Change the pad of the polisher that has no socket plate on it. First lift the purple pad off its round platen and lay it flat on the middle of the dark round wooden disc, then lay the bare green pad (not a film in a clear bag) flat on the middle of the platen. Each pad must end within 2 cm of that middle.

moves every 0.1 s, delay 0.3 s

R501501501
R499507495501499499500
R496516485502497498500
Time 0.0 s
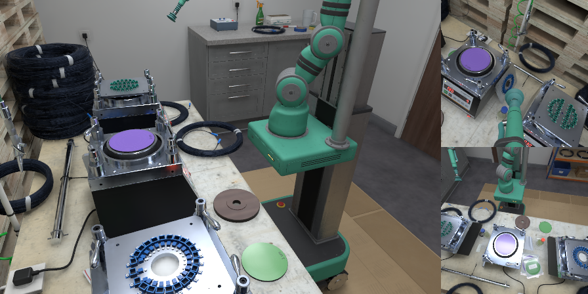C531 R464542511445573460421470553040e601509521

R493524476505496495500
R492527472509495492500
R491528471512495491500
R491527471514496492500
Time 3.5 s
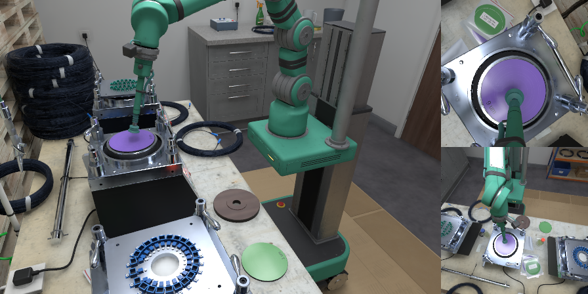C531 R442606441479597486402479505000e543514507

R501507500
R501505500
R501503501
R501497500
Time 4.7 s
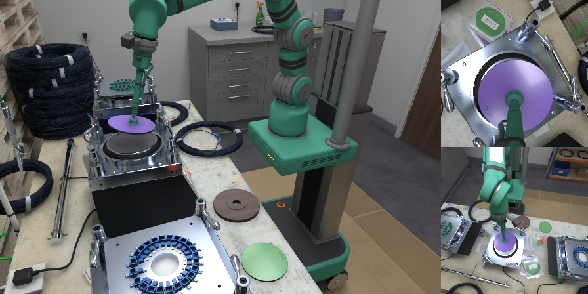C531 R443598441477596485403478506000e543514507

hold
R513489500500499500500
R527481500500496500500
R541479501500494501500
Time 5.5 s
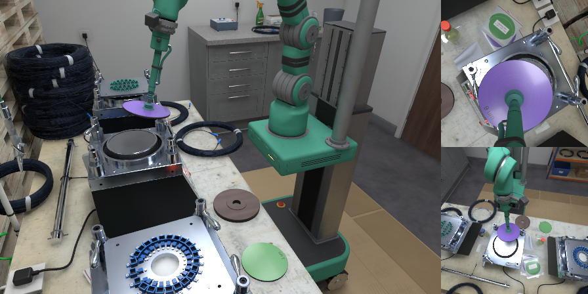C531 R456588441475595482403475499000e554509513

R552515505500492499500
R550521505501493499500
R547527505501493498500
R543533504501493498500
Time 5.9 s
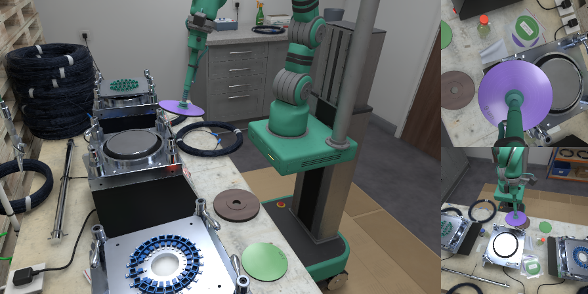C531 R480589443476595479405473487000e570507525

R539537503500494498500
R535542502500495498500
R531545502500495498500
R526548502501496498500
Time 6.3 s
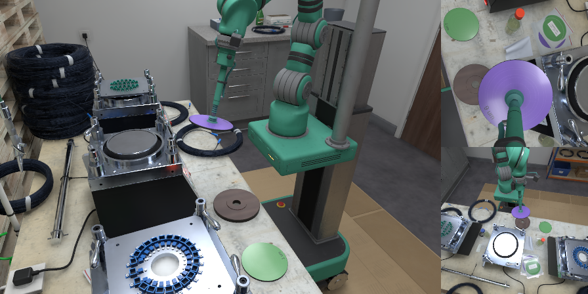C531 R499602445480595478406475476000e579508534

R522550501501497498500
R517552500502497498500
R514552501504498497500
R512553501506498495500
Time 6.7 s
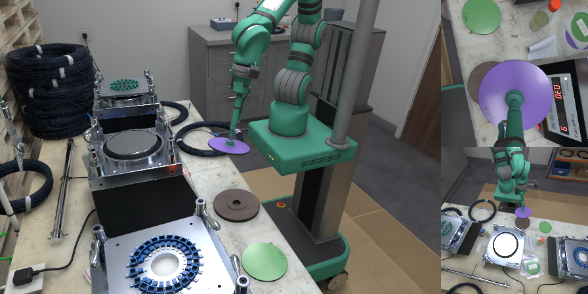C531 R511622446484596478407478470000e580510536

R510553500508499493500
R507553500508499493500
R505552501507499494500
R504546501505500497500
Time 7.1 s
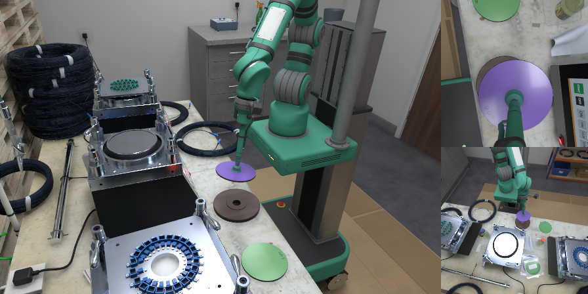C531 R516645446491599486407486465000e572512525

R503539500502500499500
R502528501
R501518501499500500500
R501511500
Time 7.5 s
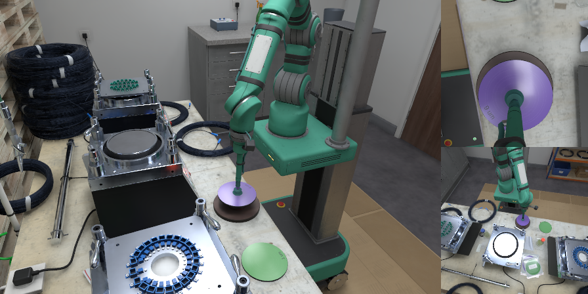C531 R518667446499600497407498464000e559518505

R502508500500500500500
hold
hold
R501502501500500500530
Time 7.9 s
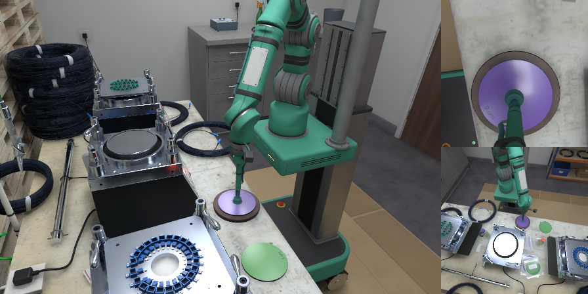C531 R518674446499600496407498464000e555522500

hold
hold
hold
R502501501
hold
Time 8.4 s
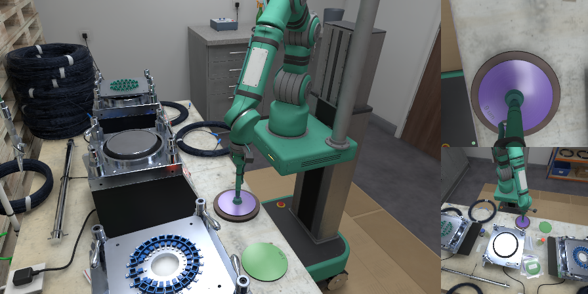C531 R518674446499600496407498464000e555522499

R502500501
R502499501
R501494501
R501487501
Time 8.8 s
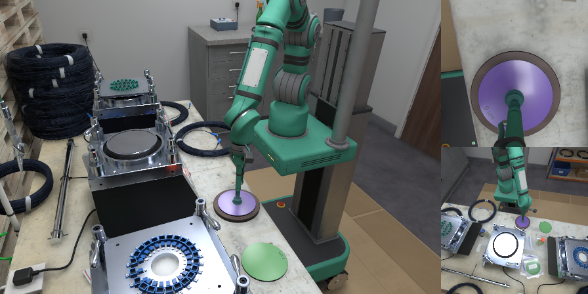C531 R518674446499600496407498464040e555522499

R503478496499499501500
R505469487496498503500
R509467475494496504500
R513470464492494505500
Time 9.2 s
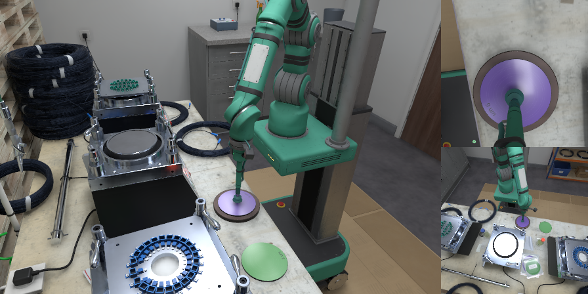C531 R518670446499600496407498464040e556520501

R516478456491492505500
R518488452491491505500
R517498449492491504500
R518506449493492502500
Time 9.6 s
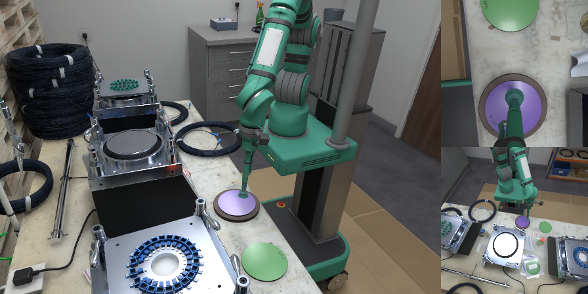C531 R522657433493599485410487458040e564516508

R518512450494492501500
R517517453494492502500
R515518459494492502500
R512515468496494501500
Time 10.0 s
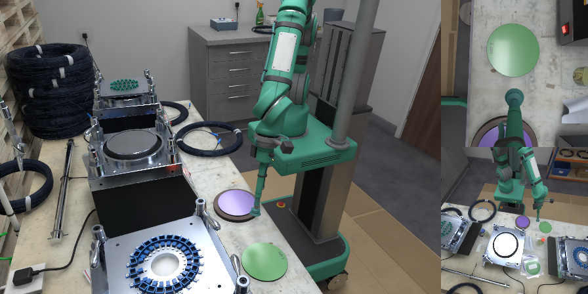C531 R529656410490596475417478448040e565518501

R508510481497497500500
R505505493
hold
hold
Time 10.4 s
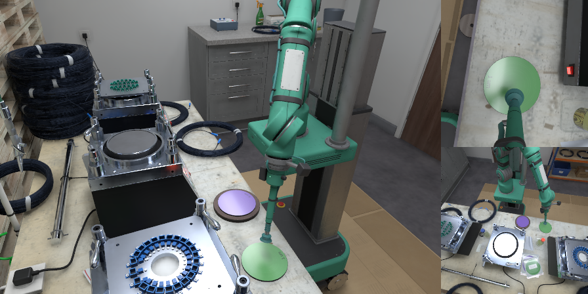C531 R535663394491595469423473442040e563524488

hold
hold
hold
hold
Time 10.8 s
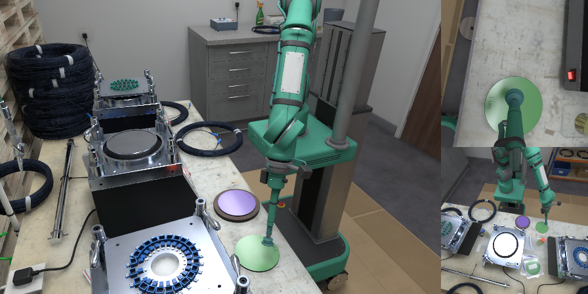C531 R535663393491594467423473442040e563525487

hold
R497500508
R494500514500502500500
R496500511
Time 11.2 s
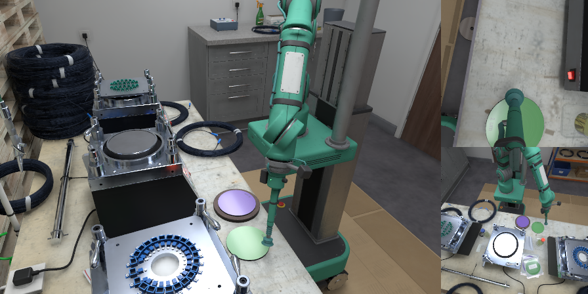C531 R535663393491594467423473442040e563525487

hold
hold
hold
R497501508500502501500
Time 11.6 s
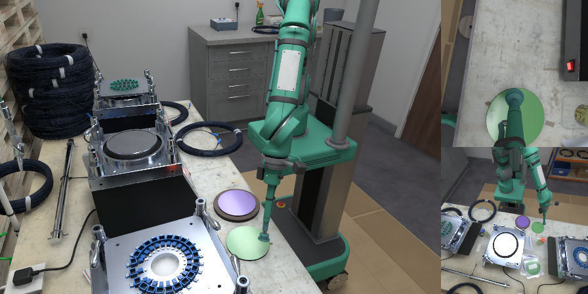C531 R533663397491594467422473443040e563524490

R492501516500503501500
R489500522500504500500
R488500523501504500500
R490501521501504500500
R493501516500503501500
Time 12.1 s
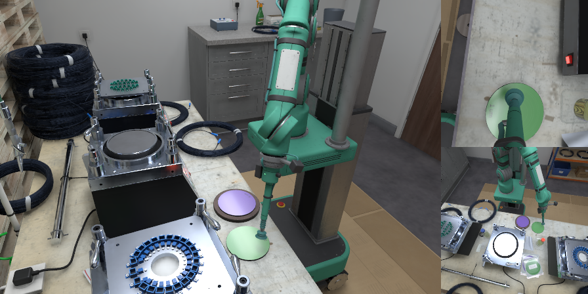C531 R531663400490594467421472445040e563523492

R497500509500502501500
R500500503
hold
hold
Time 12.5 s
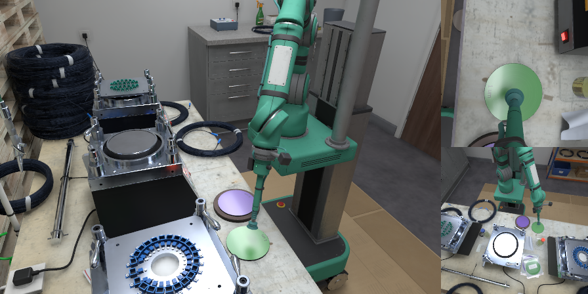C531 R526663408488594468418472449040e562522497

R500514497505500498460
R499528494509500497500
R499531494509500497500
R500524496506500498500
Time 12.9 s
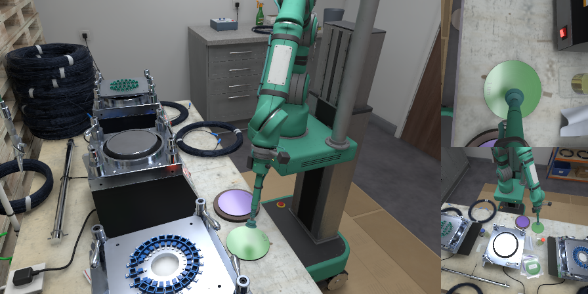C531 R526663409488594468418472450040e562522497

R500517497503500499500
R500512498
hold
hold
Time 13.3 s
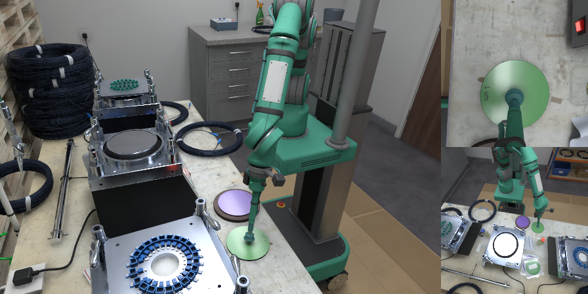C531 R525675406492598480417482447000e557528484

R501498501
R501490501
R501479500496500502500
R501471500494500502500
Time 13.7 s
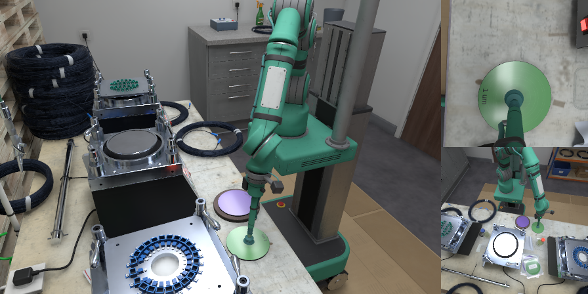C531 R524677406493598482417484447000e556530481

R501466501495500502500
R501467500495500502500
R502479500
hold
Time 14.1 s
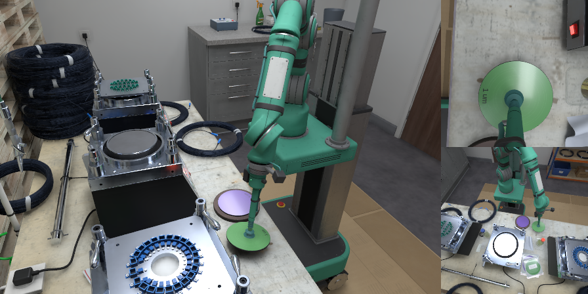C531 R524669406491597477417480448000e559526487

hold
hold
hold
hold
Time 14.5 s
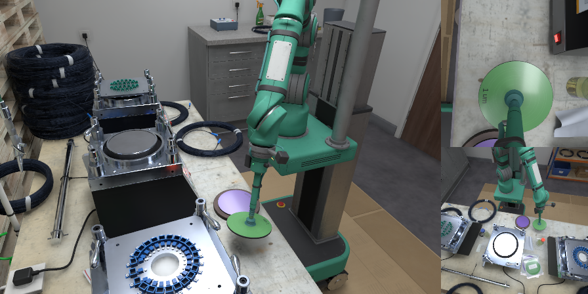C531 R524660406490596473418477448000e561521494

R501501499
hold
hold
R502500500499500501500
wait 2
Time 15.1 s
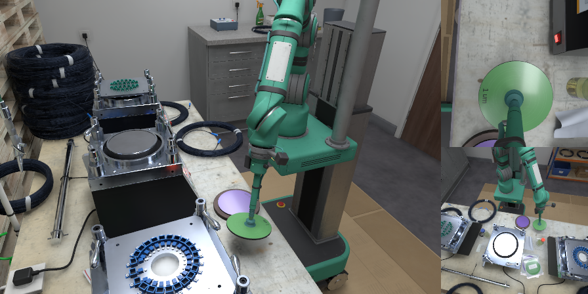C531 R524660406490596473418477448000e561522494

R499486506500501500500
R497470511500503500500
R495458515500504500500
R493453517500503500500
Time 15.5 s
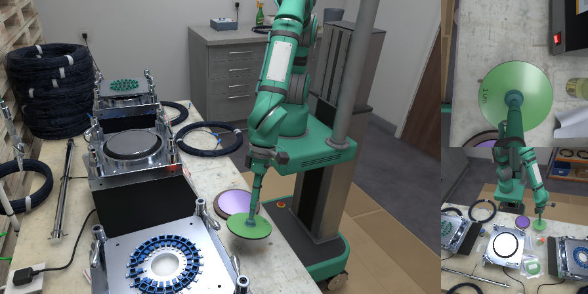C531 R524659406489596473418476449000e561521494

R491450518500503500500
R490450518500504501500
R488451517500505501500
R486451517501505500500
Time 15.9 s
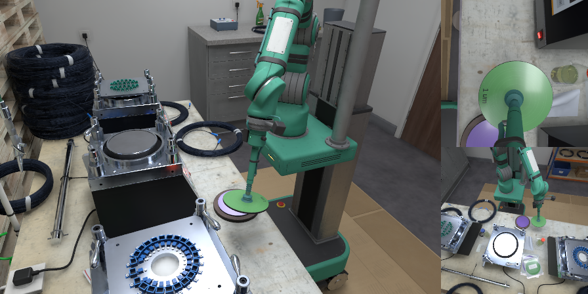C531 R521640412488595471415475453000e565515507

R483453517501505500500
R480454516501505501500
R476456516502506501500
R472459515502506500500
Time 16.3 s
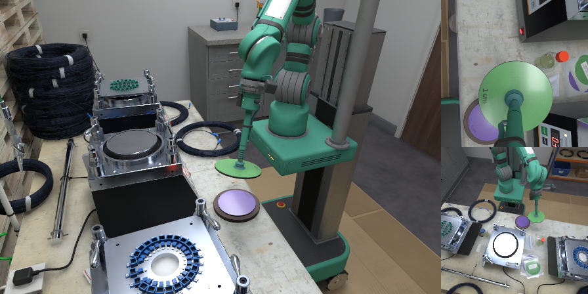C531 R515618420486595472412475459000e571510521

R466463514502507500500
R462467514501508501500
R458473513501509501500
R454478513500510502500
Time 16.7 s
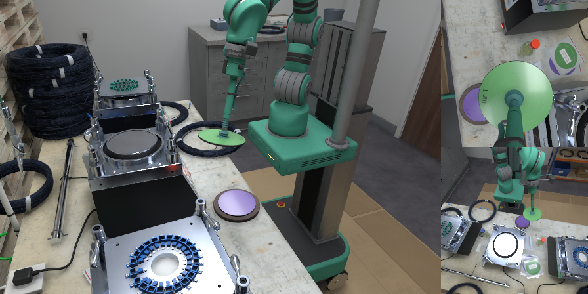C531 R503599427484595474409476467000e573508526

R451485511500510502500
R450489510501510501500
R449496510502510499500
R450503510503510498500
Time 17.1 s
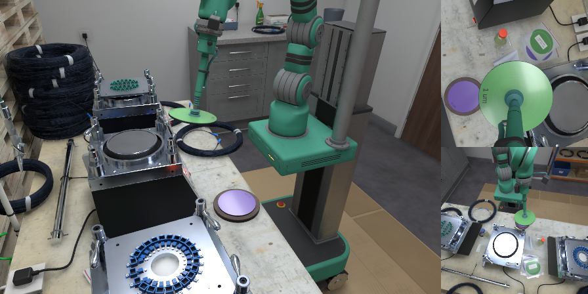C531 R483588433480595478405476479000e569507522

R455509508503509496500
R459514507504508495500
R463521507505507494500
R467533506505507493500
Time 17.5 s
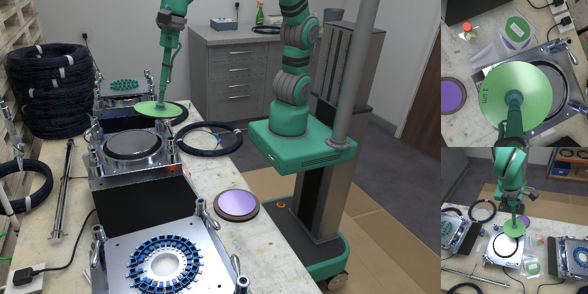C531 R460587437481597484402480493000e556509513

R474539505504505495500
R485539504503503497500
R495531502501502499500
R500523501
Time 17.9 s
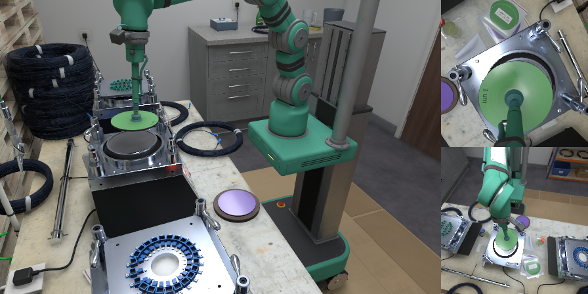C531 R444598440492599493400492502000e536517502

R501514501
R502509501
R502506500
hold
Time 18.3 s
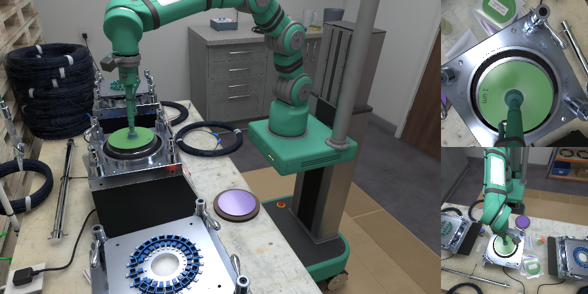C531 R441610440494600495400494504000e529522498

hold
R502503501500500499530
hold
hold
hold
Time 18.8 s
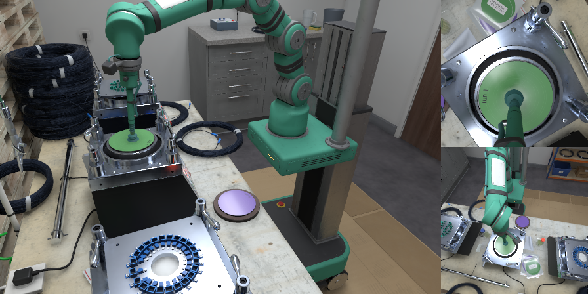C531 R441612440493600496400493504000e530522498

hold
hold
R502501501
R502499501
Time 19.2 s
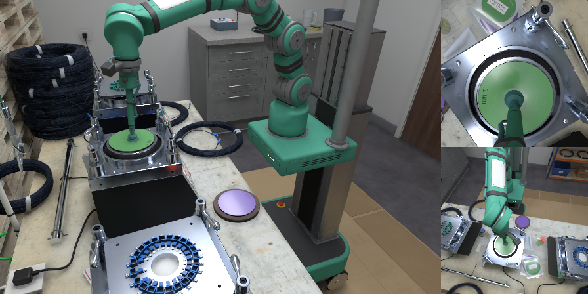C531 R441612440494600496400494504040e529522498

R502497501
R502491501
R502485501499500501500
R507475502498499503500
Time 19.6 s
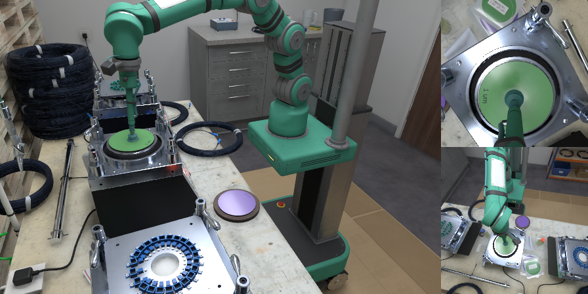C531 R441612440494600496400494504040e530522498

R513468504497499504500
R521467506496499506500
R527471508495498507500
R530473510495498508500
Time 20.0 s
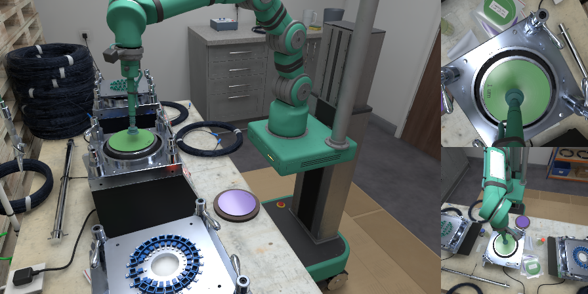C531 R442603441491599494400491504040e532520500

R532475510495498508500
R532479510495498507500
R529483509496498505500
R523489507498499503500
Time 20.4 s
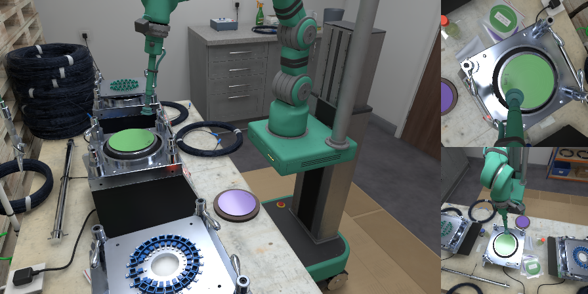C531 R454590444480597486402480502040e550511511

R512495504
Re487492491
Re484493489
R502500501
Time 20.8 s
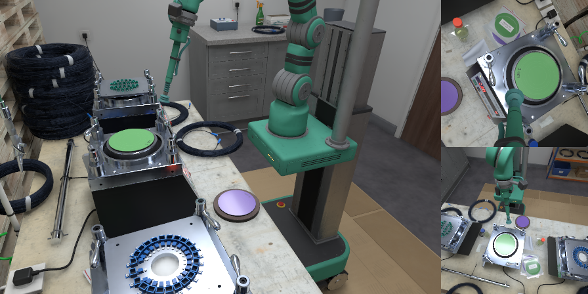C531 R465584447473594480404473502040e566507522

hold
hold
hold
hold
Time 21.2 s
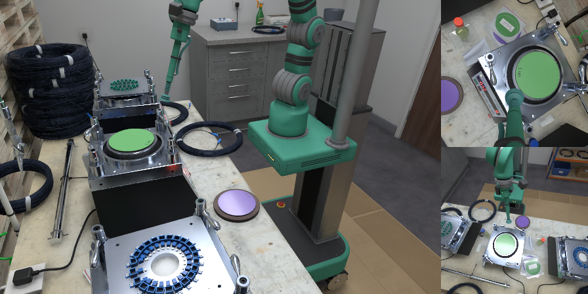C531 R465584447473594481404473501040e566507522

hold
hold
hold
hold
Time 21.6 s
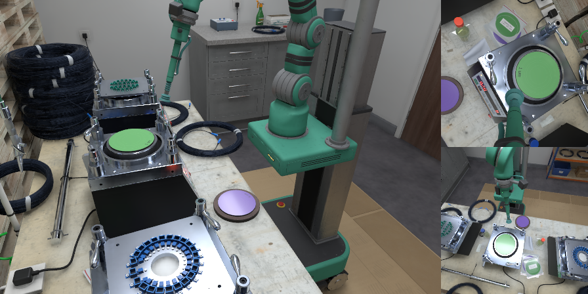C531 R465584447473594481404473501040e566507522

hold
hold
hold
hold
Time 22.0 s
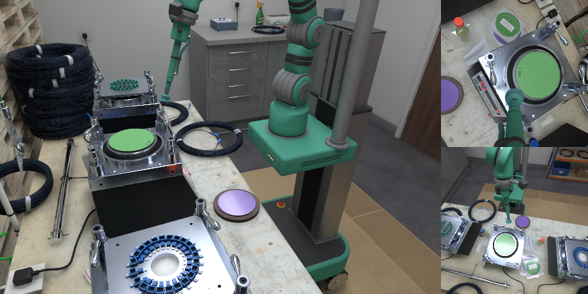C531 R465584447473594481404473501040e566507522

done
